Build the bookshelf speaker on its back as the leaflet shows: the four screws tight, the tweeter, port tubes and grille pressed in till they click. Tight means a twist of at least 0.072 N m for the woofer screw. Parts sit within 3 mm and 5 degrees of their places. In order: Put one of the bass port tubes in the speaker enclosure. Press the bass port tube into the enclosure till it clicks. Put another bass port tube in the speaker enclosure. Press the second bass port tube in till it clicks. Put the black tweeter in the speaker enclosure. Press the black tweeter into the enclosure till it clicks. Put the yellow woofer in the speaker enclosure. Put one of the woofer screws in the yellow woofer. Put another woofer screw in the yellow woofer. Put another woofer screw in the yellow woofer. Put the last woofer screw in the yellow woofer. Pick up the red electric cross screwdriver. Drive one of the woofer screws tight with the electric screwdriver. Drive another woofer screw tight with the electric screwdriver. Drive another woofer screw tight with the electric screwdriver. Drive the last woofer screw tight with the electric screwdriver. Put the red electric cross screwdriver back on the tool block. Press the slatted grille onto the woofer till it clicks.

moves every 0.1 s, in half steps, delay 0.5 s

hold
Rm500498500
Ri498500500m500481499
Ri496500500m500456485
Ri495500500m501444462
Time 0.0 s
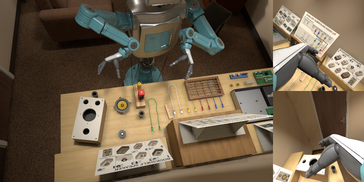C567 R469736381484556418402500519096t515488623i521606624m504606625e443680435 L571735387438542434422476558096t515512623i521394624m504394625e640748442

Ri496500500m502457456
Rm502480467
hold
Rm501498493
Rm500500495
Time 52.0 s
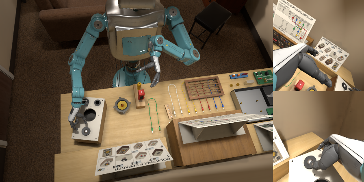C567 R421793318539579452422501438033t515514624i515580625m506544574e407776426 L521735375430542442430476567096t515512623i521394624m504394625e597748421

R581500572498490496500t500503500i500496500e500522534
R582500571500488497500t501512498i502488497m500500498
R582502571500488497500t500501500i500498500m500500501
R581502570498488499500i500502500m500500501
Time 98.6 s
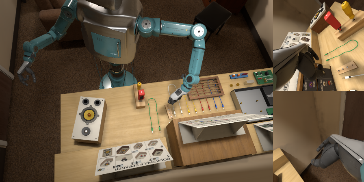C567 R338773384536564432412499453019t515522624i516571625m506543574e365777489 L577799361513596477587500548009t518471606i518436608m506456574e598713440

L468490480500514497500
L457488477498518496500e493498468
Re503496502 L448488473498520496500e492498463
Re502500501 L441490473500522497500e490504459
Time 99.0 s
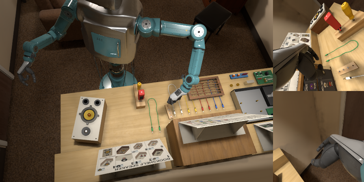C567 R338773384536564432412499453019t515522624i516571625m506543574e365777489 L575798359512597477589499545009t518471606i518436608m506456574e598713438

L434492472500524497500e490514459
L427492475500526497500e489518460
L420492478498526499500
L418496481499524502500
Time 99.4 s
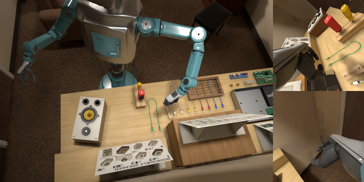C567 R338773384536564432412499453019t515522624i516571625m506543574e365777489 L568796355512596475593498536009t518471606i518436608m506456574e597713435

L417496482498524503500e482528460
L416498487498522503500e480532463
L420500492498518503500e480538469
L427500495498514506500e483562486
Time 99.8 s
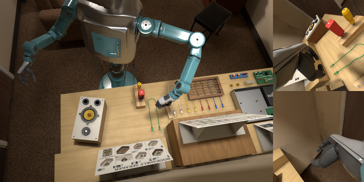C567 R338773384536564432412499453019t515522624i516571625m506543574e365777489 L554794350509596473598496519009t518471606i518436608m506456574e595715426

L438502498497510508500e483572493
L446502496496504509500e483574500
L459500495497500508500e484568506
L478500497497496508500e485562514
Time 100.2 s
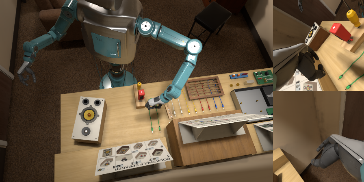C567 R338773383536564432412499453019t515522624i516571625m506543574e364777489 L534793346502595470600498501009t518471606i518436608m506456574e590723416

L494504498500490507500e488560523
L510508500500484507500e488558531
L524510500499480504500e491554537
L538512502502478501500e491548543
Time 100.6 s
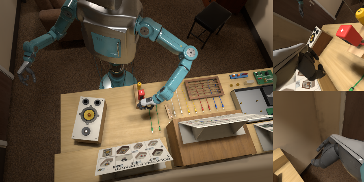C567 R338773384536564432412499453019t515522624i516571625m506543574e365777489 L524794346496595469600503496009t518471606i518436608m506456574e588734415

L550514506503476500500e493544544
L559518510503474500500e494538550
L567520513504474498500e496532551
L569518517505474496500e495526548
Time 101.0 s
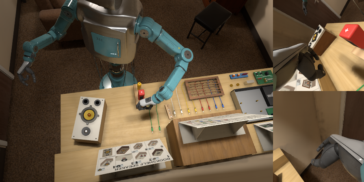C567 R338773384536564432412499453019t515522624i516571625m506543574e365777489 L523795345494595468600508505009t518471606i518436608m506456574e585746420

L569518520506474495500e496522547
L567516520505476493500e499516543
L561514521505478493500e499510539
L552512520503482495500e498508533
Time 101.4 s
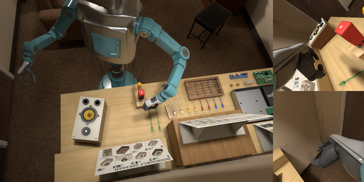C567 R338773384536564432412499453019t515522624i516571625m506543574e365777489 L535798347499595469597508522009t518471606i518436608m506456574e583756429

L543508519505486496500e499506526
L531506515505490496500
L519504508502494497500
hold
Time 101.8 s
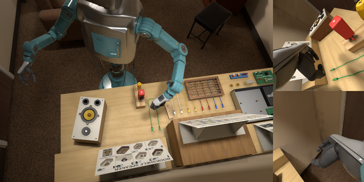C567 R338773384536564432412499453019t515522624i516571625m506543574e365777489 L549802351507596473592504539009t518471606i518436608m506456574e583760439

hold
L500500500
hold
hold
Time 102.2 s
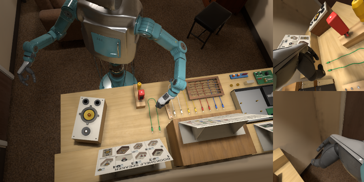C567 R338773384536564432412499453019t515522624i516571625m506543574e365777489 L558804355512597477588500548009t518471606i518436608m506456574e582762445

L508518503
L520538507
L535562510
L542580513
L548594515500498500500
L551596514
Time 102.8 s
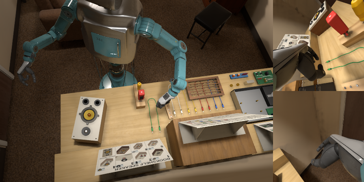C567 R338773384536564432412499453019t515522624i516571625m506543574e365777489 L559805355513596477588500548009t518471606i518436608m506456574e582762446

L548594515
L545586513
L535566510
L524544507
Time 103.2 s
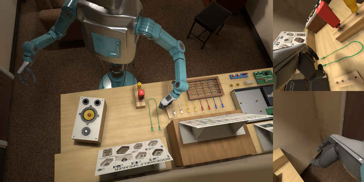C567 R338773384536564432412499453019t515522624i516571625m506543574e365777489 L565818357512597477588500548009t518471606i518436608m506456574e580764447

L512522504
hold
hold
hold
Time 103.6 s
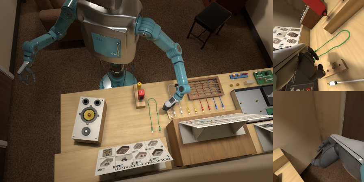C567 R338773384536564432412499453019t515522624i516571625m506543574e365777489 L575837360512597477587500549009t518471606i518436608m506456574e576769446

L500500500
hold
hold
L500512500
L500524500
